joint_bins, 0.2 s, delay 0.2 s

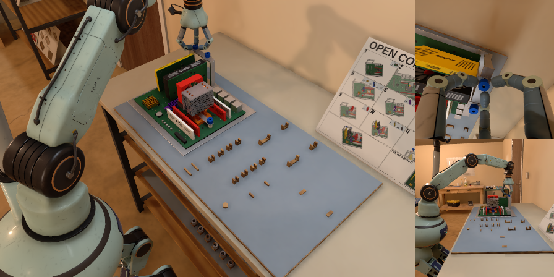R joints -25 40 53 -4 77 37, 564 265 127, 0 1 -100, 98 -19 0, 26, tips 0 -21 133, 18 11 132, -18 10 132. Torso joints 208. Base. Camera -37 -581 726, 42 56 -71, 78 -63 -4

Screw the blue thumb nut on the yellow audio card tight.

128 128 128 128 128 183 26 128 126 127 126 127 128 130 126 128 128 128 128 128
